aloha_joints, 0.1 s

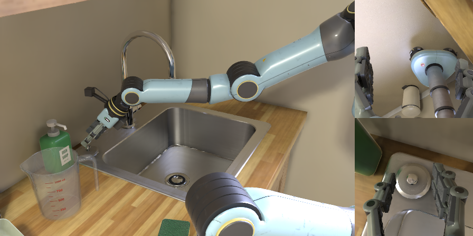R joints 55 16 36 -1 -50 -164, 757 -478 224, 61 -29 -74, -43 -90 0, 52. L joints 53 0 63 0 -115 0, 615 241 280, 0 0 -100, 0 -100 0, 104. Torso joints 525. Camera 738 512 772, -24 -86 -45, -96 27 -1
[0.929, -0.001, 1.097, -0.001, -2.011, 0.000, 1.00, 0.956, 0.282, 0.630, -0.022, -0.870, -2.855, 0.50, 0.525]

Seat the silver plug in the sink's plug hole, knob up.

[0.930, 0.000, 1.096, 0.000, -2.011, 0.000, 1.00, 0.997, 0.271, 0.500, -0.038, -0.771, -2.857, 0.50, 0.525]
